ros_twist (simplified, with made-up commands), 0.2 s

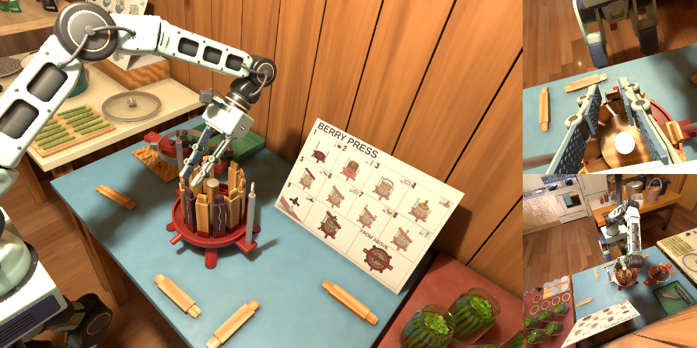R 439 -72 244, -70 1 -72, 1 100 1, 29. Base. Camera 79 -570 787, 58 48 -66, 68 -73 7

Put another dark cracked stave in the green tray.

twist: {linear: {x: 0.000, y: 0.000, z: 0.000}, angular: {x: 0.00, y: 0.00, z: 0.00}}
gripper: {position: 0.029}
cmd_vel: {linear: {x: 0.000, y: 0.000}, angular: {z: 0.00}}
